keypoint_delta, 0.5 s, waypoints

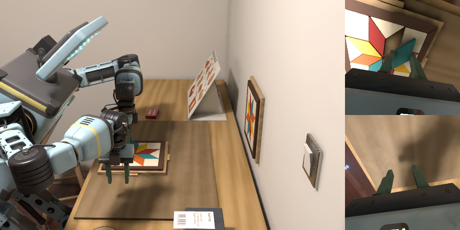R -185 699 1113, 1 100 0, 100 -1 -1, 46. L -188 710 1432, -1 100 1, 0 -1 100, 38. Base. Camera 1600, 0 39 92, 100 1 0

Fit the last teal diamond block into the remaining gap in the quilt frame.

R500500500 L487505473501500488498499508 B500500500
